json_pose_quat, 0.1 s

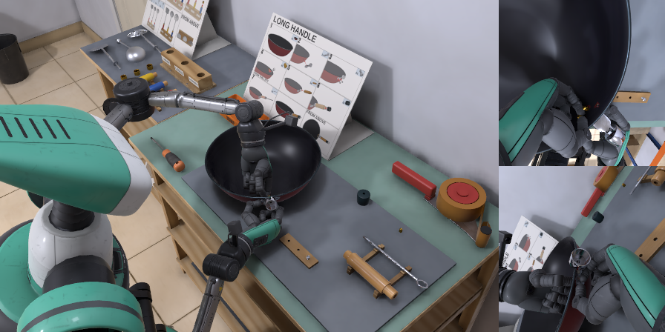R 505 121 82, 25 97 -2, 94 -24 -22, 0, tips 17 35 107, 19 53 108, 7 44 65, -10 43 58, -22 41 53. L 504 122 83, -34 -86 -38, -25 -30 92, 0, tips 18 -37 106, 19 -54 108, 6 -44 63, -10 -43 56, -22 -41 51. Base. Camera 298 -659 952, 17 71 -68, 95 -30 -8
{"right": {"position": [0.505, 0.121, 0.082], "rotation": [0.488, -0.610, -0.374, -0.500], "gripper": 0.000, "thumb": [0.017, 0.035, 0.107], "index": [0.019, 0.053, 0.108], "middle": [0.007, 0.044, 0.065], "ring": [-0.010, 0.043, 0.058], "little": [-0.022, 0.041, 0.053]}, "left": {"position": [0.504, 0.122, 0.083], "rotation": [0.555, 0.803, -0.206, -0.069], "gripper": 0.000, "thumb": [0.018, -0.037, 0.106], "index": [0.019, -0.054, 0.108], "middle": [0.006, -0.044, 0.063], "ring": [-0.010, -0.043, 0.056], "little": [-0.022, -0.041, 0.051]}, "base": [0.000, 0.000, 0.000]}

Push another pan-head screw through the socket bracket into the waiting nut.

{"right": {"position": [0.506, 0.122, 0.083], "thumb": [0.019, 0.039, 0.105], "index": [0.020, 0.049, 0.105], "ring": [-0.010, 0.042, 0.058]}, "left": {"rotation": [0.560, 0.781, -0.278, -0.012], "thumb": [0.018, -0.040, 0.104], "index": [0.020, -0.048, 0.105], "little": [-0.021, -0.041, 0.052]}}
